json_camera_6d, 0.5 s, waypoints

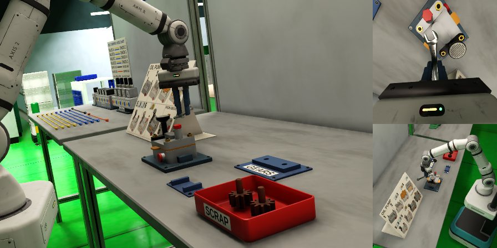R -9 -37 1244, 13 98 17, -96 8 25, 13. Camera 301, -13 -98 -17
{"arm": {"position": [-0.009, -0.037, 1.244], "rotation": [-0.229, 0.200, -0.953, -0.965, 0.084, 0.249], "gripper": 0.013}}

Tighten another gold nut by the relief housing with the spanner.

{"arm": {"position": [0.020, 0.004, 1.240], "rotation": [-0.238, 0.202, -0.950, -0.962, 0.085, 0.259], "gripper": 0.000}}
